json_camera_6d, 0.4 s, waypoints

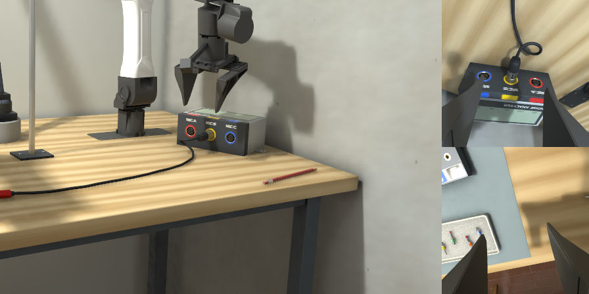R -488 -19 1107, -6 96 27, 83 -10 55, 75. L -42 -92 1554, -1 90 44, -87 -22 43, 75. Camera 1177, 6 -97 -23
{"right": {"position": [-0.488, -0.019, 1.107], "rotation": [-0.551, -0.258, 0.794, 0.832, -0.099, 0.545], "gripper": 0.075}, "left": {"position": [-0.042, -0.092, 1.554], "rotation": [-0.484, 0.378, -0.789, -0.875, -0.218, 0.433], "gripper": 0.075}}

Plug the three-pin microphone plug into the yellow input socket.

{"right": {"position": [-0.488, -0.019, 1.107], "rotation": [-0.551, -0.258, 0.794, 0.832, -0.099, 0.545], "gripper": 0.075}, "left": {"position": [-0.046, -0.106, 1.546], "rotation": [-0.473, 0.336, -0.815, -0.881, -0.170, 0.441], "gripper": 0.075}}
